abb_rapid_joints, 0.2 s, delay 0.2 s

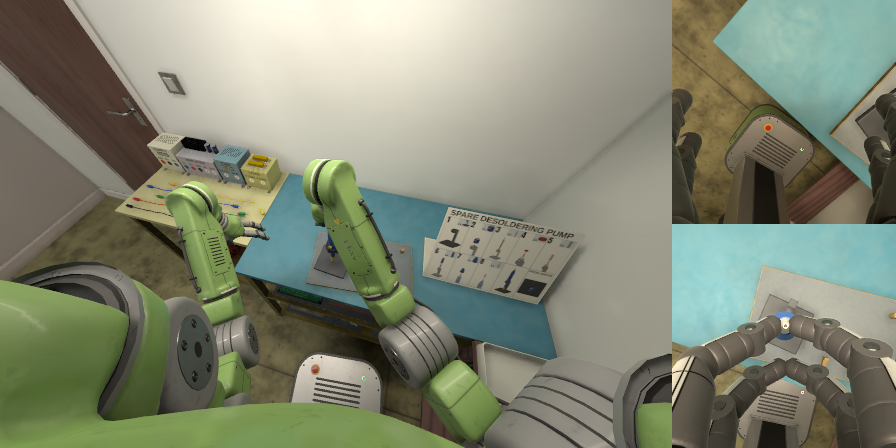R joints -41 -16 90 52 119 133 -117, 478 82 345, 40 7 -92, 24 -97 3, 3, tips 18 -8 146, 18 11 147, -18 7 146, -18 -5 146. L joints 30 -31 73 79 126 149 -140, 414 359 233, 18 -2 -98, 60 -79 13, 126, tips 18 74 147, 18 -74 147, -18 -74 147, -18 74 147. Torso joints 812. Base. Camera 104 12 849, 57 9 -82, 15 -99 0
T_ROB_R: MoveAbsJ [-41.3,-15.5,89.9,51.6,118.8,132.5,-117.3], vmax, fine, tool0;
T_ROB_R: g_MoveTo 3.0;
T_ROB_R: Set_thumb [18.4,-8.2,146.4];
T_ROB_R: Set_index [18.4,10.8,146.5];
T_ROB_R: Set_middle [-18.4,6.6,145.7];
T_ROB_R: Set_ring [-18.4,-4.6,145.9];
T_ROB_L: MoveAbsJ [30.1,-30.7,72.6,79.5,126.2,148.5,-140.1], vmax, fine, tool0;
T_ROB_L: g_MoveTo 126.1;
T_ROB_L: Set_thumb [18.4,74.0,146.6];
T_ROB_L: Set_index [18.4,-74.1,146.5];
T_ROB_L: Set_middle [-18.4,-74.1,146.5];
T_ROB_L: Set_ring [-18.4,74.1,146.5];
Set_torso [812.3];
Set_base [0.0,0.0,0.0];

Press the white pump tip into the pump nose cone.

T_ROB_R: MoveAbsJ [-41.2,-16.0,89.1,52.9,119.1,131.8,-117.0], vmax, fine, tool0;
T_ROB_R: g_MoveTo 0.0;
T_ROB_R: Set_thumb [18.4,0.8,142.3];
T_ROB_R: Set_index [18.4,-2.6,140.4];
T_ROB_R: Set_middle [-18.4,-4.6,140.5];
T_ROB_R: Set_ring [-18.4,6.7,140.5];
T_ROB_L: MoveAbsJ [30.1,-30.8,73.2,79.2,125.9,148.9,-140.4], vmax, fine, tool0;
Set_torso [810.0];
Set_base [-0.1,0.1,0.0];
